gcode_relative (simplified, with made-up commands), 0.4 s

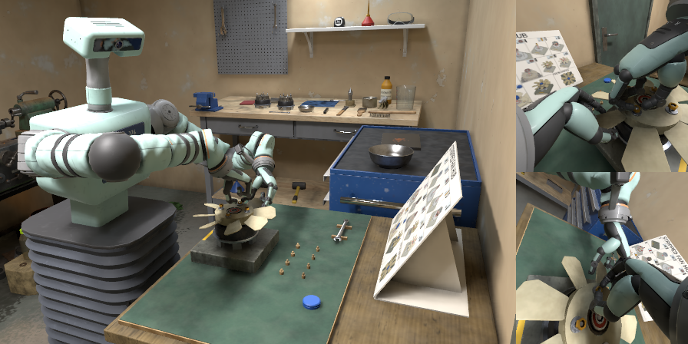R 432 35 138, 0 -2 -100, 66 75 -2, 3, tips 15 28 90, 15 51 92, 5 38 53. L 463 75 120, -26 -59 -76, -92 40 0, 20, tips 13 -16 105, 12 -61 106, 5 -36 62. Base. Camera 885 -912 583, -37 87 -32, 93 37 -4

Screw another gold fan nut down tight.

T1 G91 G1 X0.7 Y1.1 Z-0.1 A-0.1 B0.2 C46.5 S5.1
T1 M100 (index) -1.1 1.0 0.0
T2 G91 G1 X0.0 Y0.0 Z0.0 A0.0 B0.0 C0.0 S17.4
